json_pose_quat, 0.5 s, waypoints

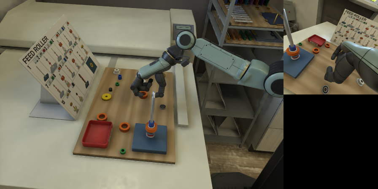R 577 -150 82, 6 28 -96, 100 -8 4, 18, tips 22 31 129, 23 82 131, 8 53 89, -13 48 80. Base. Camera 660 531 663, -7 -77 -64, -100 6 3
{"arm": {"position": [0.577, -0.150, 0.082], "rotation": [0.083, -0.727, -0.672, -0.118], "gripper": 0.018, "thumb": [0.022, 0.031, 0.129], "index": [0.023, 0.082, 0.131], "middle": [0.008, 0.053, 0.089], "ring": [-0.013, 0.048, 0.080]}, "base": [0.000, 0.000, 0.000]}

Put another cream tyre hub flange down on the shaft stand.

{"arm": {"position": [0.579, -0.350, 0.056], "rotation": [0.081, -0.728, -0.671, -0.114], "thumb": [0.022, 0.030, 0.129], "index": [0.023, 0.082, 0.130]}, "base": [0.000, 0.000, 0.001]}
